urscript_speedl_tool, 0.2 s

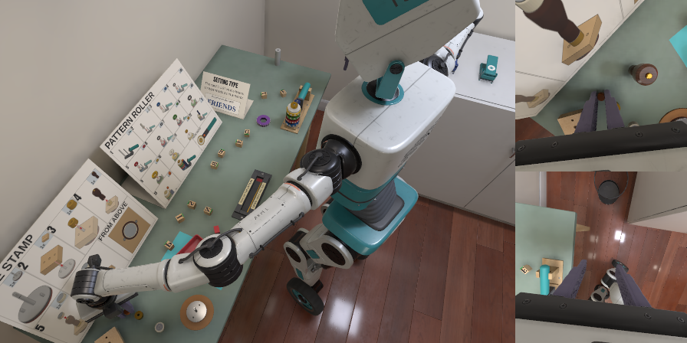R 379 891 1068, 0 100 0, 93 0 -37, 62. L -367 1025 210, 0 100 0, 85 0 52, 15. Base. Camera 1859, 0 83 55, 100 0 0

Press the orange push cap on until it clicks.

speedl(in_tool([0.000, 0.000, 0.000, 0.00, 0.00, 0.00]), a=5) # right
rq_move(132) # right
speedl(in_tool([0.000, 0.000, -0.030, 0.00, 0.00, 0.00]), a=5) # left
rq_move(255) # left
set_base([0.000, 0.000, 0.00])
